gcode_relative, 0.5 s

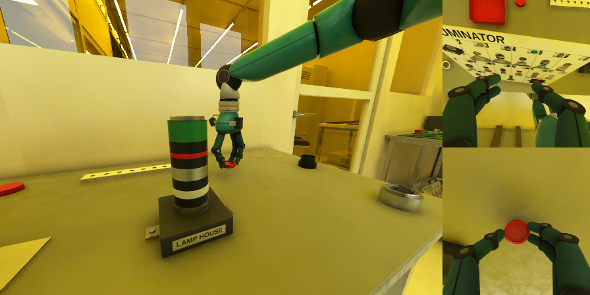R 581 -234 52, 0 0 -100, 38 -92 0, 37, tips 0 -27 145, 12 26 146, -12 26 147. L 359 330 306, 24 0 -97, 0 -100 0, 51, tips 0 35 145, 12 -33 146, -12 -34 146. Base. Camera 191 -38 194, 89 -39 -22, -40 -91 0

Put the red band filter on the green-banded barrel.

T1 G91 G1 X-53.5 Y39.7 Z101.7 A0.2 B0.3 C16.7 S22.0
T2 G91 G1 X0.0 Y0.0 Z0.0 A0.0 B0.0 C0.0 S52.3
